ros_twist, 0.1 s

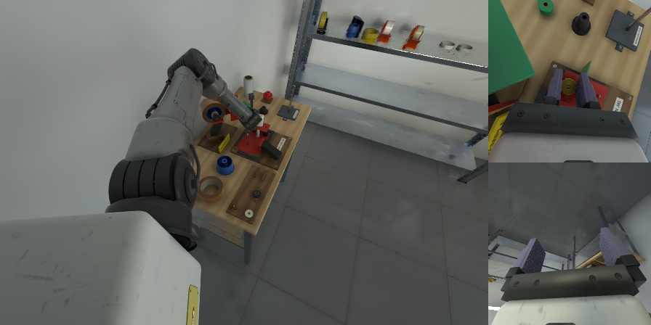R 596 -165 422, 7 10 -99, -98 -16 -8, 94. L 270 823 100, 20 72 -67, 97 -26 1, 25. Base. Head 86 54. Camera 165 73 788, 4 58 -81, 100 -7 0

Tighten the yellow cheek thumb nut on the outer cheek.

right_twist: {linear: {x: 0.000, y: 0.000, z: 0.000}, angular: {x: 0.00, y: 0.00, z: 0.00}}
right_gripper: {position: 0.094}
left_twist: {linear: {x: -0.007, y: 0.002, z: 0.005}, angular: {x: 0.04, y: 0.01, z: 1.74}}
left_gripper: {position: 0.036}
cmd_vel: {linear: {x: 0.000, y: 0.000}, angular: {z: 0.00}}
head: {pan: 0.00, tilt: 0.00}
